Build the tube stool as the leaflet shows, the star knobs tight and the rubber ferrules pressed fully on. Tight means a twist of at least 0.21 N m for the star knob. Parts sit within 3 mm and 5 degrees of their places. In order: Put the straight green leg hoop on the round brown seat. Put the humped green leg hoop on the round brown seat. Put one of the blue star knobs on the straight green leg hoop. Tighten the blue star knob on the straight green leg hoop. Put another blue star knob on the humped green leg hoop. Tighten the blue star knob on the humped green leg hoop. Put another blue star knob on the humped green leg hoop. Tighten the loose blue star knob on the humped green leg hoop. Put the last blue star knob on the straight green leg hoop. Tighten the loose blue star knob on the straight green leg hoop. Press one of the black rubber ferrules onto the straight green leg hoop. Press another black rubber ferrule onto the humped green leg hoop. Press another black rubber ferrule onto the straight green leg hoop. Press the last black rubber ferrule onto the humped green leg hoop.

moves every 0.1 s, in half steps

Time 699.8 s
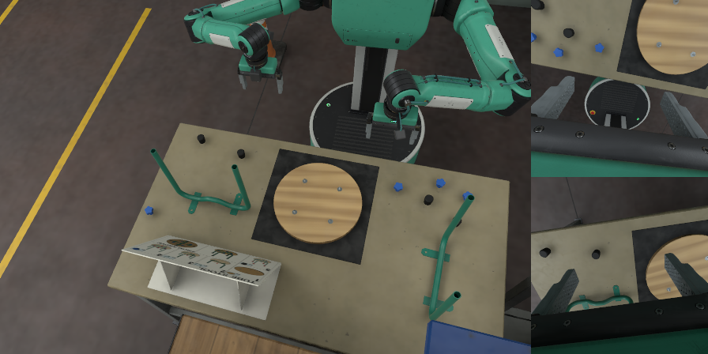C560 R462779493500600500597500476110e409764557 L556770431500600499403500523110e638755453

R502498502 L502498502
R502494502 L502496502
R502486502e500490496 L504488502e500490498
R504476500e500480496 L504476500e500480500
R504466502e500468496 L504466500e500468498
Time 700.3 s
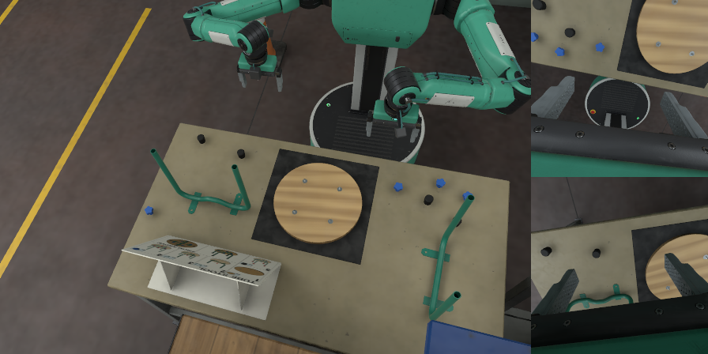C560 R462777493500600500597500476110e409762557 L556768431500600499403500523110e638753453

R504458502e503464494 L502458502e496464500
R502448502e503458494 L502450502e496456500
R502444500e503454492 L502446502e496452500
R502446500e503452494 L504448502e498452500
R504454502e500456496 L504452502e498456498
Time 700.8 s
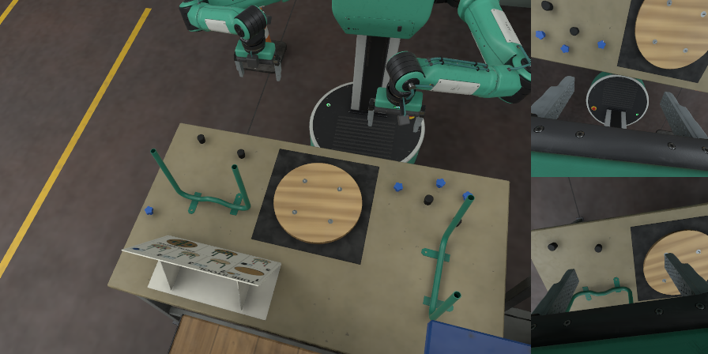C560 R462763493500600500597500476110e409750557 L556754431500600500403500523110e637741453

R504456502e500458498 L502456502e498458500
R502456502e500458496 L502456502e498456498
R502456500e500460496 L502458502e498460500
R502460502e500464496 L504460502e498464498
R504460502e500464496 L504460502e498464498
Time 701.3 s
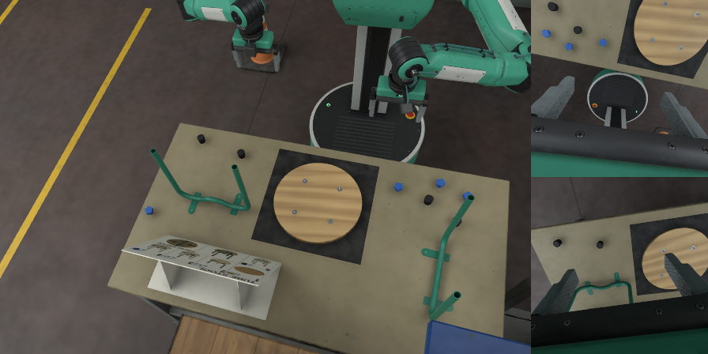C560 R462753493500600500597500476110e409739557 L556744431500600500403500523110e637730453

R504458502e500460496 L504456500e498458498
R504454502e500458496 L504456502e498458500
R502460502e500464496 L502462502e496466498
R502460500e502466496 L502462502e496464500
R502456500e503460494 L502456500e498458500
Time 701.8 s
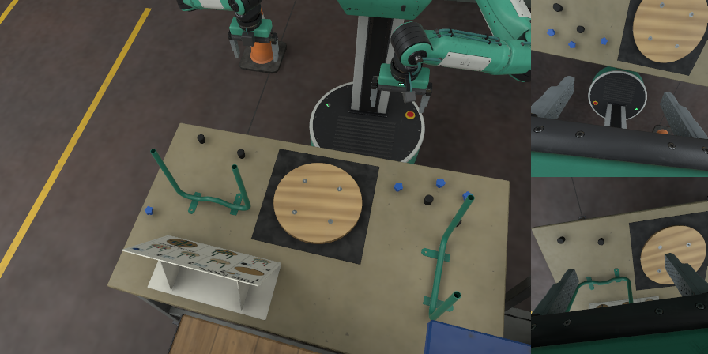C560 R461741493500600500597500476110e409729557 L556732431500600500403500523110e637719453

R504452502e500454496 L504452502e500456500
R504460502e500462496 L504458502e498462500
R504466502e500470496 L504466502e496470498
R502462502e502466496 L502464502e498466500
R502456502e500458496 L502458502e500458498
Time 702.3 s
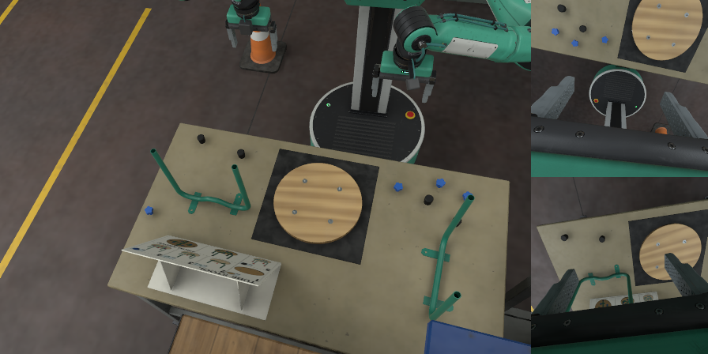C560 R462732493500600500597500476110e409718557 L556723431500600500403500523110e637709453

R504458502e500460496 L504458502e500460500
R504466502e500468496 L504466502e498470498
R504478502e500474500 L504478502e502474498
R502488500e500486500
R502496502
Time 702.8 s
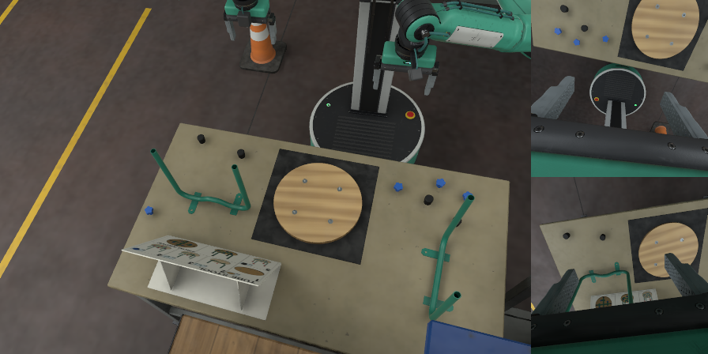C560 R462725493500600500597500476110e409710558 L556716431500600499403500523110e638701454

hold
hold
hold
R504496502 L504496502
B504503500
B511508500
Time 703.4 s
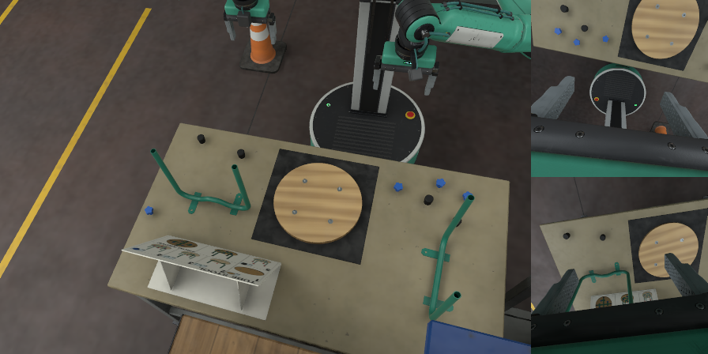C560 R462725493500600500597500476110e409710557 L556716431500600499403500523110e638701453

B521515500
B530522500
B538528500
B544532500
B549535501
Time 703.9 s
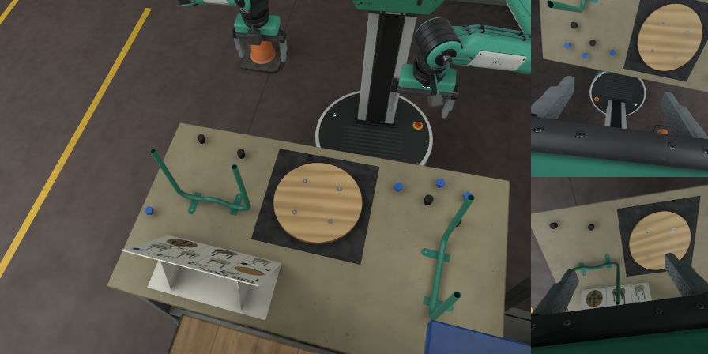C560 R469725476500600500597500476110e417710537 L563716414500600500403500523110e646701434

B552538501
B554539500
B553538500
B551537500
B547534501
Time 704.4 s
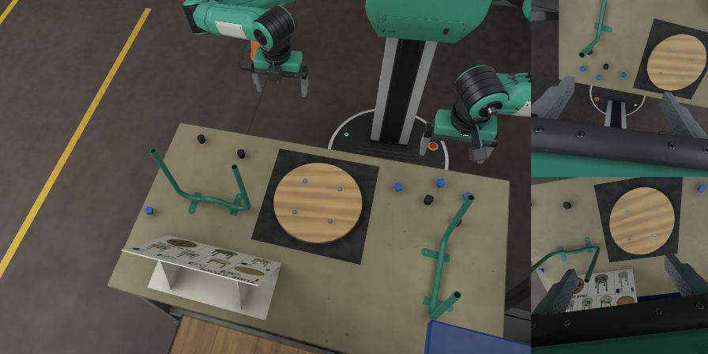C560 R482725444500600500597500476110e430710506 L576716382500600500403500523110e659701402

B541530500
B534525500
B526519500
B517512501
hold
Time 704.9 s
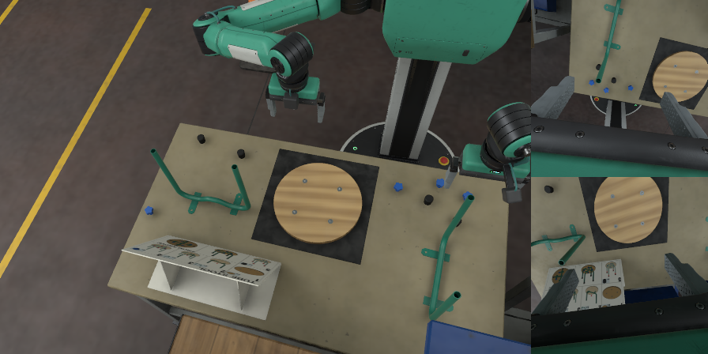C560 R491725422500600500597501476110e438710487 L586716360500600500403500523110e667701383

hold
hold
hold
hold
hold
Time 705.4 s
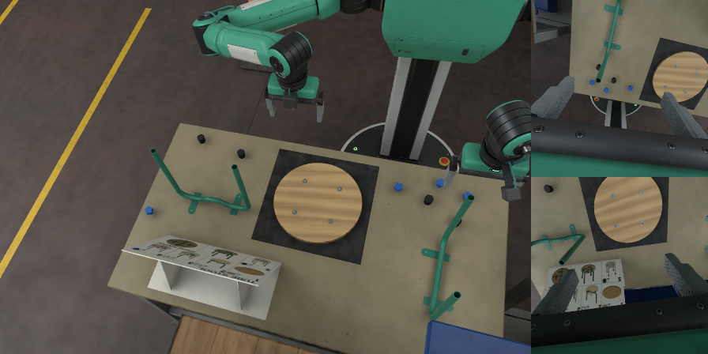C560 R490725423500600500597500476110e438710486 L585716361500600499403500523110e667701383

hold
hold
hold
hold
hold
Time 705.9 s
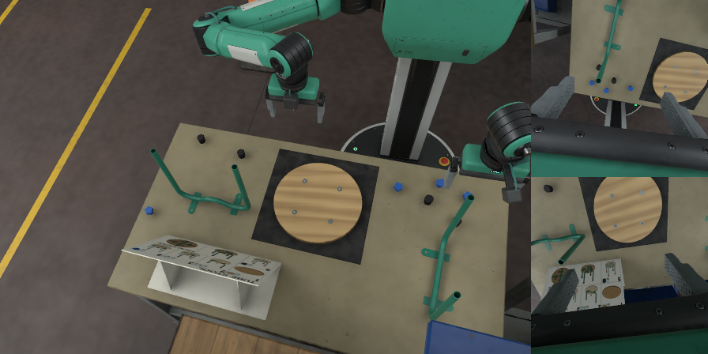C560 R491725422500600500597500476110e438710486 L585716360500600499403500523110e667701383

L506522499500502500460e508498501
L508548499500504500460e522500502
Re500502496 L512576497500506500460e534496503
L515596495500506502460e538496506
Re503510490 L519612492502506502472e534522503
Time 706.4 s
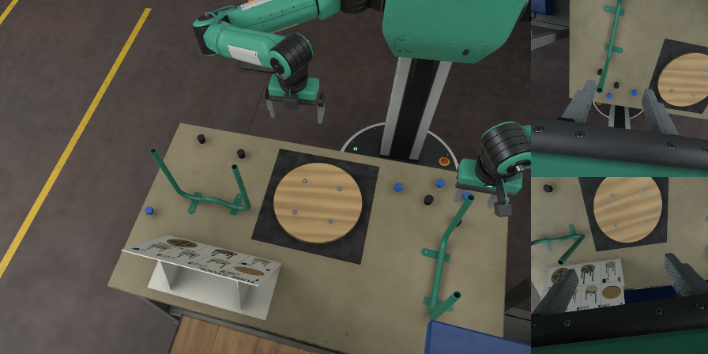C560 R491725422500600500597500476110e438710487 L587731359500600499404501527050e674700384

L517616490502506502500e522542504
L513624487e510560503
L510618483500504500500e506560505
L509622487e505560507
L509622491500504502500e503564508
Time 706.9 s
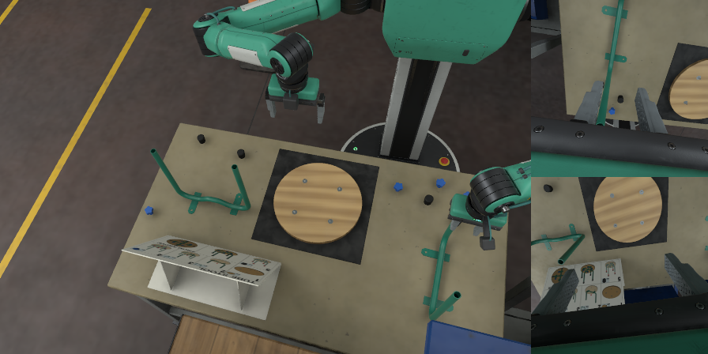C560 R491725422500600500597500476110e438710486 L590764354500600501405500530042e678714386

L509622495e501574512
L509622495498502500500e493568511
L508618497498502500500
L508608497
L508586497
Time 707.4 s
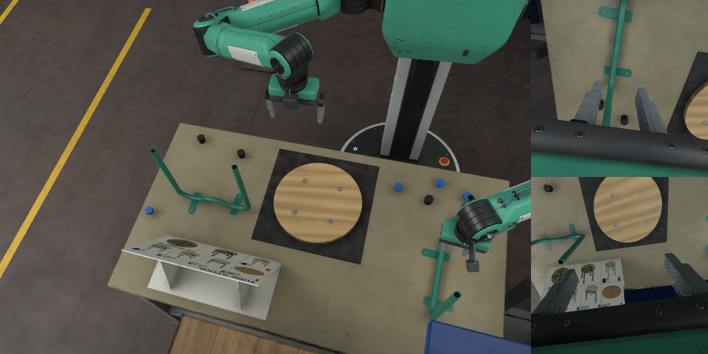C560 R491725422500600500597500476110e438710486 L592796353500600500406500533042e677730389

L506562499
L506532501
L504510502
hold
hold
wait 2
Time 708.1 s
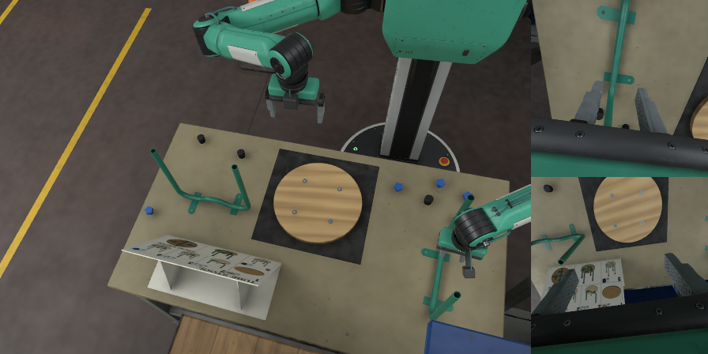C560 R491725422500600500597500476110e438710486 L592805352500600500405500533042e677735390

L504496500
hold
L504496502
hold
hold
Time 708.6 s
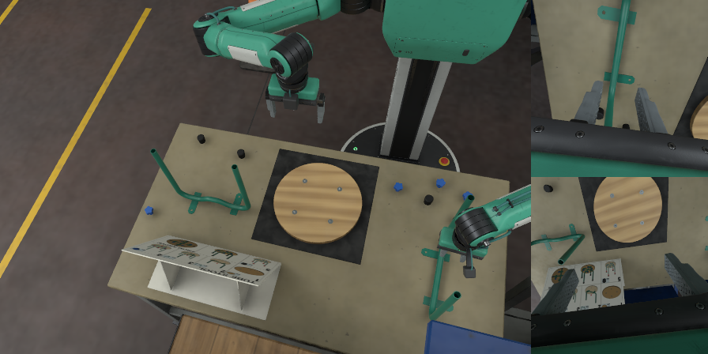C560 R491725422500600500597500476110e438710486 L593804352500600500405500533042e677735390

L505538494500498500500
L505576488500496500500e479530506
L505590492
L502580498
L502576504500500502500
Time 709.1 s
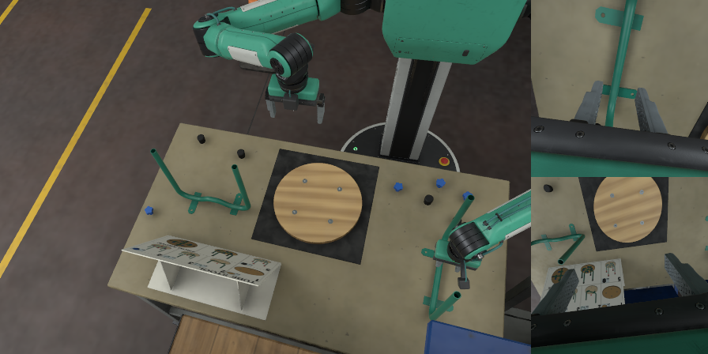C560 R491725422500600500597500476110e438710486 L593823350500600500405500531042e673742392

L502570502
L502562502
L502558502
L500550502e477520508
L502542502e479514506
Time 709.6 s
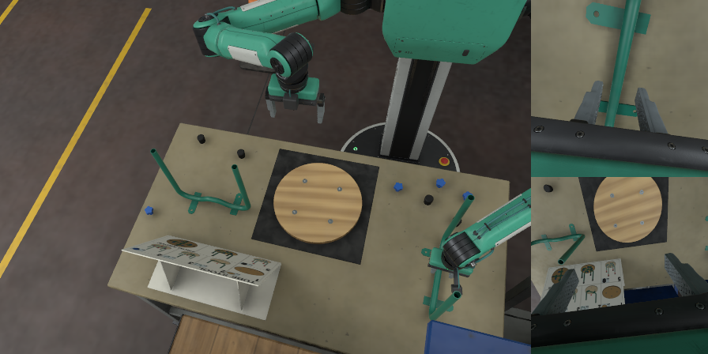C560 R491725422500600500597500476110e438710486 L593839350500600500405500531042e669750395

L502522500
L502508502
hold
hold
L504518502
